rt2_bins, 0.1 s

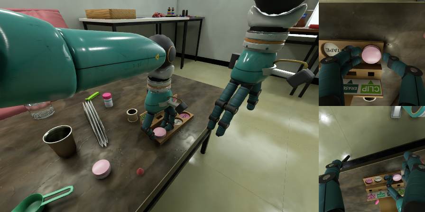R 270 -346 138, -1 0 -100, -1 100 0, 126, tips 0 -75 146, 12 74 147, -12 74 147. L 421 -230 32, -1 0 -100, -21 98 0, 44, tips 0 31 145, 12 -30 146, -12 -30 146. Base. Head -34 34. Camera 158 -50 337, 69 -47 -56, -56 -83 0

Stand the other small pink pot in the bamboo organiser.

0 128 128 128 128 128 128 0 128 128 128 128 128 128 128 128 128 127 128 134 128 128 128 163 128 128 128 128 128 128 128 127 128 128 128 128 128 128
